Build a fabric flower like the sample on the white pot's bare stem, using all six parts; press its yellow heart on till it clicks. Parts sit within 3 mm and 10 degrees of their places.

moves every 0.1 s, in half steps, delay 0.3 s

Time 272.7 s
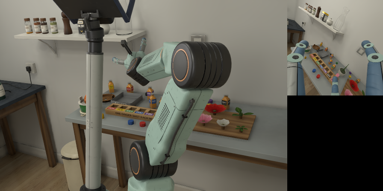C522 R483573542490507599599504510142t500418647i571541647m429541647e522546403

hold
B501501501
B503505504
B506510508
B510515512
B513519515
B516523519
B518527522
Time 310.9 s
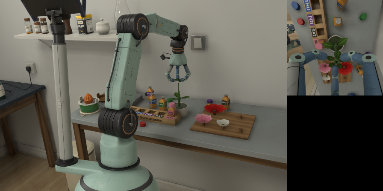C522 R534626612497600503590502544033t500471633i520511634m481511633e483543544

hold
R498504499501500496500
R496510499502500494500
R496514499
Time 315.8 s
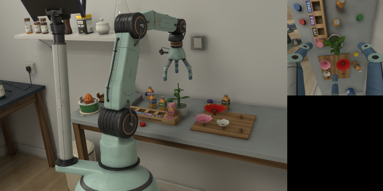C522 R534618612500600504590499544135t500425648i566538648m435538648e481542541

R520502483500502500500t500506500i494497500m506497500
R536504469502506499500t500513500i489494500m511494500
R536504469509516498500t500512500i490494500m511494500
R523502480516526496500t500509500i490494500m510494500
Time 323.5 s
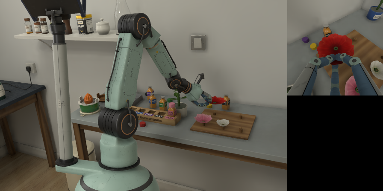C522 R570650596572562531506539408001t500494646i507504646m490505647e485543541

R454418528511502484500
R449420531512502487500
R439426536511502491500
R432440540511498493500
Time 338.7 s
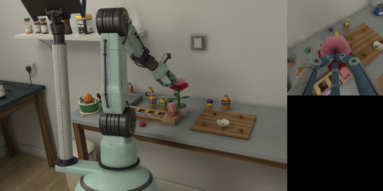C522 R527626609563571531505536407001t500493647i507504647m492506647e467534519

Rt500498500i502501500m498501500
Rt500495499i504502499m497502499
Rt500492499i506503499m494503499
Rt500493500
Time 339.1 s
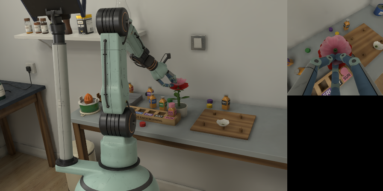C522 R527626609563571531505536407002t500493647i508504647m491506647e467534519

Rm498500500
Ri501501500
R498500499
R496500499
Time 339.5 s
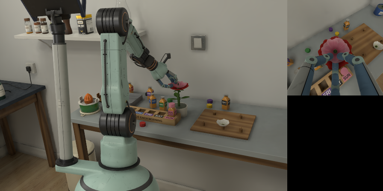C522 R527626609563571531505536407015t500485647i513507646m486509646e467534519

R491500495
R484500491
R475498486
R467496484
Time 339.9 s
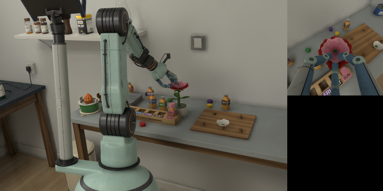C522 R526626608563571531505536407015t500484647i513508646m486508646e467534519

R462490480
R458486479
R467486484
R483494493
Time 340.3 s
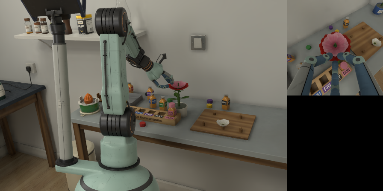C522 R520625605563571531505536407015t500484647i513508646m486508646e466534515

R496498499
hold
hold
R522502483t500497500i503502500m497502500
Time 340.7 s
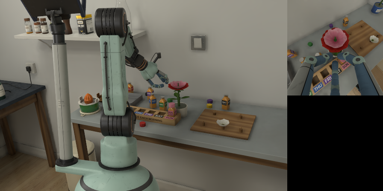C522 R515623603563571531505536407015t500484647i513508646m486508646e466533509

R546504466500504500500
R562508454499512502500
R567512449499522504500
R573520444501530504500
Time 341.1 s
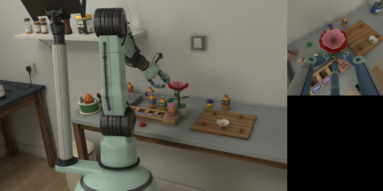C522 R518623600563571531505536407018t500483647i514508646m485508646e466533509

R578526442499532504500
R578532442498534506500
R580540442498534508500
R577544444496532507500
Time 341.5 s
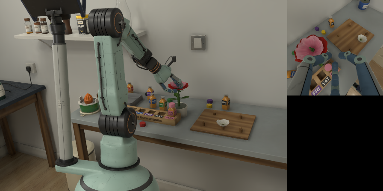C522 R533627588565573520488536408022t500481647i516509646m483510646e462533509

R577546444496532507500
R574546447498530508500
R569544450500528506500
R558542459500524506500
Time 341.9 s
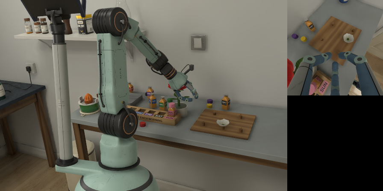C522 R550636575564577503464533413022t500481647i516509646m483510646e464534519

R542540471498516506500
R530538484499508502500
R520536489
R510522495
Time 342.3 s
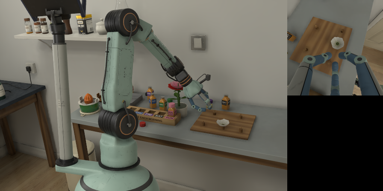C522 R563645565558581491446530421022t500481647i516509646m483510646e474537530

hold
hold
R511516499
R522534496498500499500
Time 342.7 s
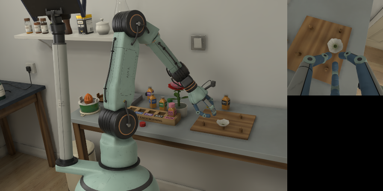C522 R567651563558581489444530423022t500481647i516510646m483510646e480539534

R526538495
R524534495
R520526497
R515522498
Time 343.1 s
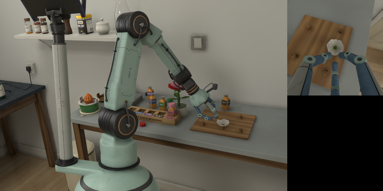C522 R570656562558581489444529422022t500481647i516510646m483510646e483541537

R513518498
R511516497
hold
hold
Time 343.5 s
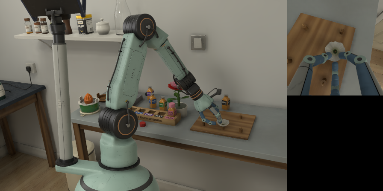C522 R574662561558581489444529422022t500481647i516510646m483510646e490544540

R500500500
R500500500
Rt500506500i496498500m504498500
hold
Rt500506500i496498500m504498500
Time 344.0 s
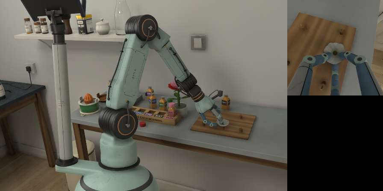C522 R576663561558580489444529422022t500481647i516510646m483510646e492545541

Rt500506500i496497500m504497500
Rt500506500i496497500m504497500
Rt500506500i496497500m504497500
Rt500505500i495498500m501500500
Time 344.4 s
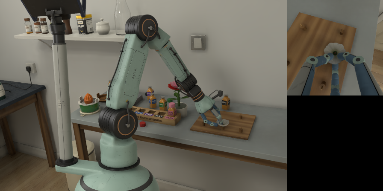C522 R576663561558581489444529422013t500487647i513508646m487508647e492545541

Ri495498500
Ri495497499
Rt500503498i497498498m504497498
Rt500505497i496497496m506496497
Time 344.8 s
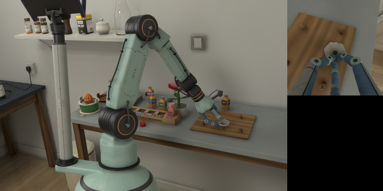C522 R575663561558581489444529422003t500494647i509505647m489506647e492545541

R500492500i496497497
R500484500i495497497m506497497
R500476500t500505498
R500468500
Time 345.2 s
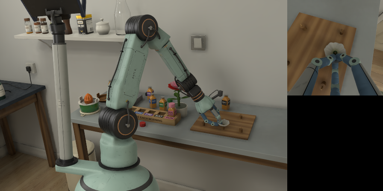C522 R576663561558580489444529422001t500495647i507505647m490506647e492545541

R500454500
R500446500m505496498
R500464500
hold
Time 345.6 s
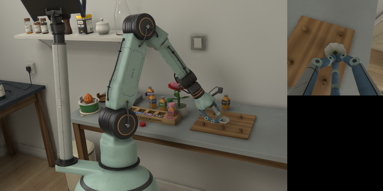C522 R575658561558581489444529422001t500495647i507505647m490506647e489543539

Rm505496497
hold
R500494500
R491470508501498498500i495496497m506496497
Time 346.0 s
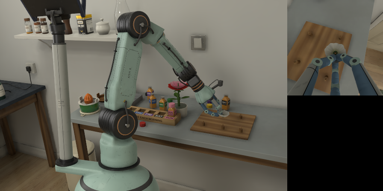C522 R575651561558581489444530422001t500495647i507505647m490506647e484541536

R482444520501494496500
R462436537501486496500
R447442553501478496500i494496497
R440446563502474494500t500505497
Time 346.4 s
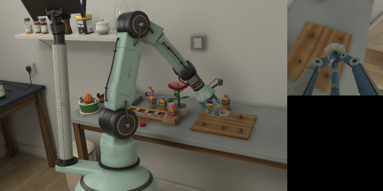C522 R575648562559580489445530422001t500495647i507505647m491506647e483540535

R437446565502474494500
R435446566503472497500
R435446566503472497500
R436450569503472497500
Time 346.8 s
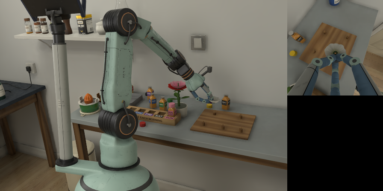C522 R565635572563578499458532415000t500495647i507505647m491506647e471536527

R433454572503472497500
R430462573502470499500
R433470570502472501500
R442484562499476502500
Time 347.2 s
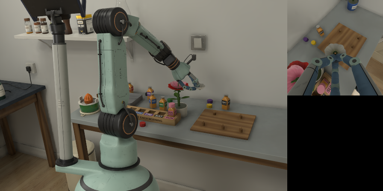C522 R551623587564576513477535409000t500495647i507505647m491506647e464534519

R452500550497480503500
R463510539495484503500
R475516528495490503500
R484520518
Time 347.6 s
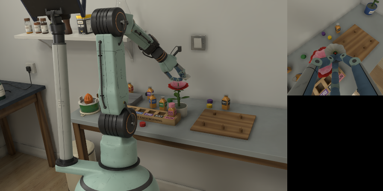C522 R536617603561575526495535407000t500495647i507505647m491506647e464534515

R491522510
R496514505
R499506502
hold
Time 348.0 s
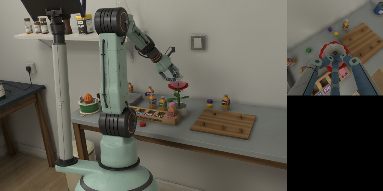C522 R530620609558577528502532405000t500495647i507505647m491506647e466534519

hold
R499504498503500497500
R497510497504498495500
R497512497
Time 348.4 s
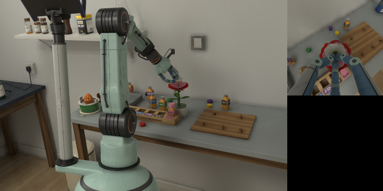C522 R530622610557577528502533405000t500495647i507505647m491506647e467534520

R498512499501500498500
R500512500
R500512500
hold
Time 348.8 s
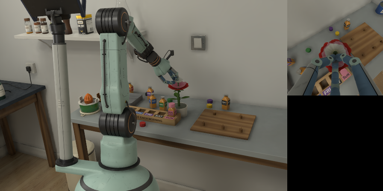C522 R529623610559575530504534406000t500495647i507505647m491506647e466534519

hold
hold
Rt500503498i497498498m503498498
Rt500501500i499500500m501500500
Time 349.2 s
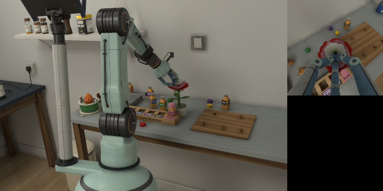C522 R529626610559575530504534406000t500495647i507505647m491506647e467534521

Rt500498500i502501500m498501500
Rt500496500i504502500m496502500
Rt500488499i508504499m491505499
Rt500488500i506504500m491505500
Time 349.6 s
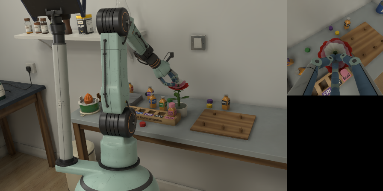C522 R529626610559575530504534406002t500494647i508505647m490506647e467534521

Rt500492500m491505500
Rt500498500i502501500m491505501
R500500500
R498496499m492505503
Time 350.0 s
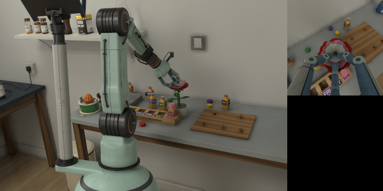C522 R529625610559575530504534406017t500483647i514508646m486508645e467534520

R495492496
R489492495m494504503
R482490490m496502502
R472486488
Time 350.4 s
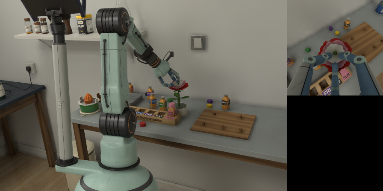C522 R529625609559575529504534406022t500482647i515509646m481511645e467534520

R464482481m505497500
R452482478m508496499
R460486480m507496499
R480494490
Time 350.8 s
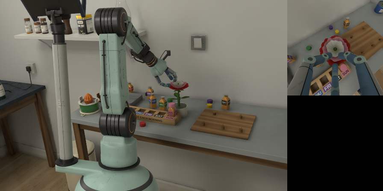C522 R524622607559575530504534406025t500482647i515509646m477513648e466534516

hold
hold
hold
R476508505500498500500t500493500i506504500m494503500
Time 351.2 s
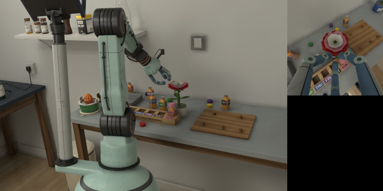C522 R517619604560575530504534406020t500482647i515509646m484509647e465533509

R452518509502494499500
R443520508509484498500t500494500
R448518506515476498500
R451518504518470501500m499501500
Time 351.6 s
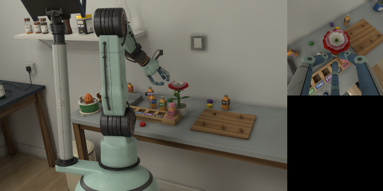C522 R514621605559575530505534406025t500479647i518510646m482510647e466533510

R450520506518468503500
R446522507515468506500
R444522506514466510500
R443522508511466514500
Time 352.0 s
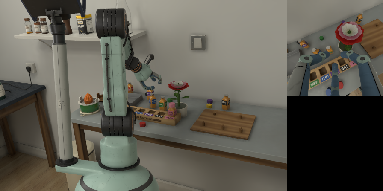C522 R502625607553570549522544413033t500475647i521513646m479512647e467533505

R441522508508468515500
R439522509503468518500
R438522511498468520500
R440522512494470519500
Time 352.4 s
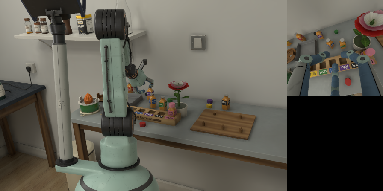C522 R490629609534567566539554425034t500475647i521513646m478513647e467534500

R440520512490470518500
R442518512487470517500
R442518512483470516500
R445518511480472513500
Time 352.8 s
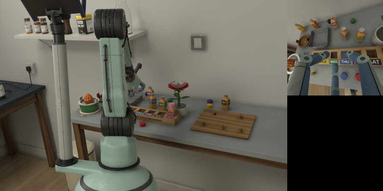C522 R476634612509571569547558434034t500475647i521513646m478513647e466533501

R447516511476474510500
R448516514475474507500
R450516512476474505500
R449514512477472501500
